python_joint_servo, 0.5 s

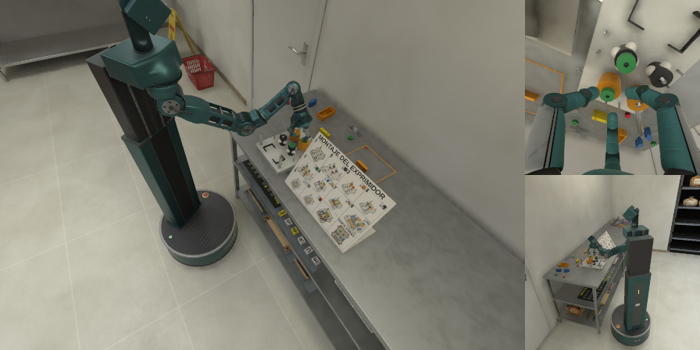R joints -47 50 80 -39 -109 -113, 502 372 142, 9 18 -98, -82 58 3, 46, tips 0 -31 152, 27 15 152, -27 16 152. Torso joints 645. Base. Camera 757 -549 1005, -27 55 -79, 88 48 3
arm.servo_j([-0.824, 0.875, 1.401, -0.679, -1.903, -1.979])
arm.gripper.move(0.046)
arm.move_thumb(0.000, -0.031, 0.152)
arm.move_index(0.027, 0.015, 0.152)
arm.move_middle(-0.027, 0.016, 0.152)
torso.move(0.645)
base.move(0.000, 0.000, 0.000)

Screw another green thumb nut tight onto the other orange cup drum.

arm.servo_j([-0.682, 0.540, 2.094, -0.535, -1.898, -2.296])
